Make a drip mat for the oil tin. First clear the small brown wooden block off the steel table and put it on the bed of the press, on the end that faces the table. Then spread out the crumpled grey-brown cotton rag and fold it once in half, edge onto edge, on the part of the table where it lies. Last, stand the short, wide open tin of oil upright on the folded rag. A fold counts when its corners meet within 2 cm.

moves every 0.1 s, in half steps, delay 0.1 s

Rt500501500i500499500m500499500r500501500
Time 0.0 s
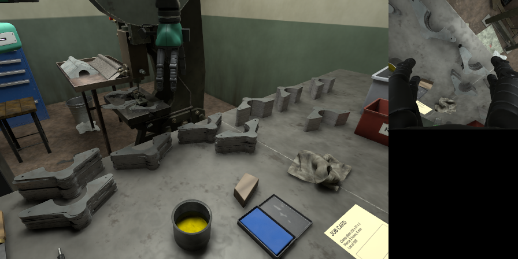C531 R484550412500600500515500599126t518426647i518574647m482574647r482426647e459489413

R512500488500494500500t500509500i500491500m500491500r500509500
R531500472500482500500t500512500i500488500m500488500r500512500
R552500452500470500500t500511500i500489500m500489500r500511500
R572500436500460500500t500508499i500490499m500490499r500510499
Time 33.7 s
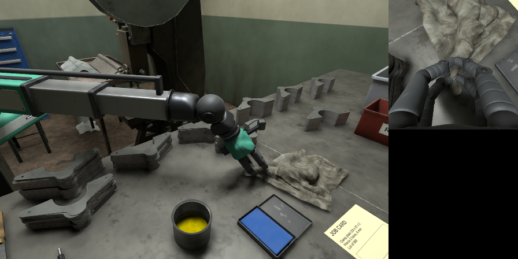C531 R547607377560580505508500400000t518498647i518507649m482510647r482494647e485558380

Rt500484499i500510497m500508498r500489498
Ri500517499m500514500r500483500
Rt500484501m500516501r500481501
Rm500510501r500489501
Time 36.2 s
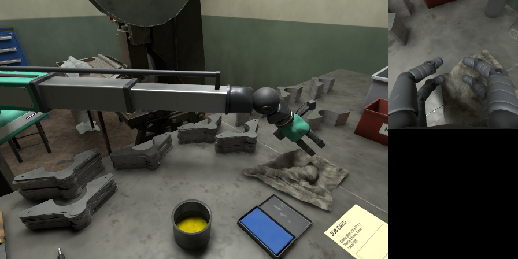C531 R592600395573567514519500402034t518475647i518525647m482525646r482475646e522558390

R503502499500498500500
R514508497500494504500
R526518492498490511500
R529532492495488520500
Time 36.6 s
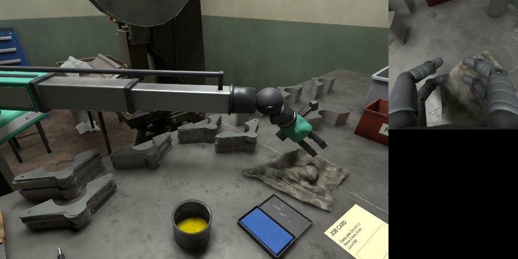C531 R595601394569570517524500403034t518475647i518525647m482525646r482475646e527558387

R524540496492490528500
R515532498493494524500
R505520499496500514500
hold
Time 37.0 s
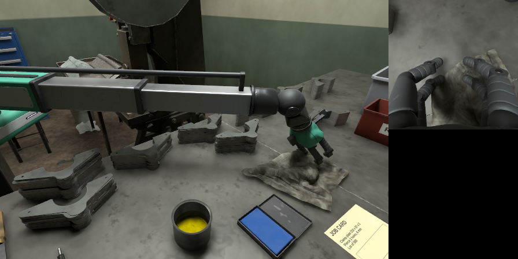C531 R598608393556581516528500404034t518475647i518525647m482525646r482475646e539559387

R500502500499500502500
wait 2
Rt500505500i500495500m500496500r500504500
hold
Rt500505500i500495500
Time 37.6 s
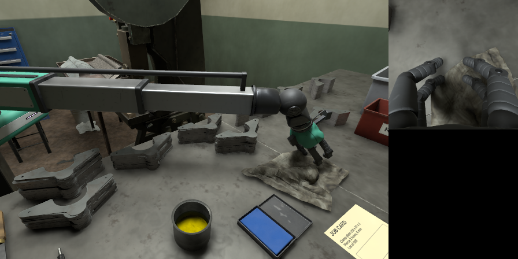C531 R598609393556581516528500404029t518478647i518523647m482524646r482477646e539559387

Rt500505500i500495500m500496500r500504500
Rt500505500i500495500m500496500r500504500
Rt500505500i500495500m500496500
Rt500505500i500495500m500496500r500504500
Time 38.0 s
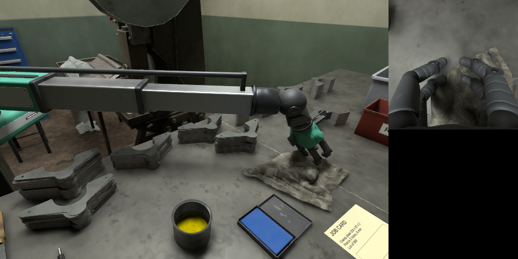C531 R598609393556581516528500404017t518484646i518517647m482520646r482481646e539559387

Rt500505500i500495500m500496500r500504500
Rt500505500i500495500m500496500
Rt500505500i500495500m500496500r500504500
Rt500505500i500494499m500496500r500504500
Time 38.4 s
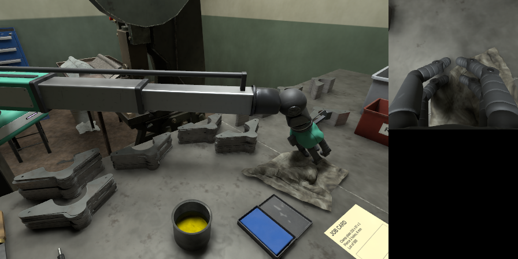C531 R598609393556581516528500404005t518490647i518511647m482517646r482484646e539559387

Rt500505500i500494499m500496500
Rt500505500i500495500m500496500r500504500
Rt500505500i500495500m500496500r500504500
Rt500506499i500494499m500496500
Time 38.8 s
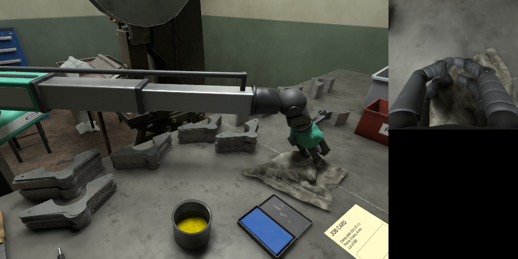C531 R598609393556581516528500404000t518494647i518508647m482513646r482488646e539559387

Rt500505499i500492499m500496500r500504500
Rm500496500r500504500
Rm500496500
Rm500496500r500504500
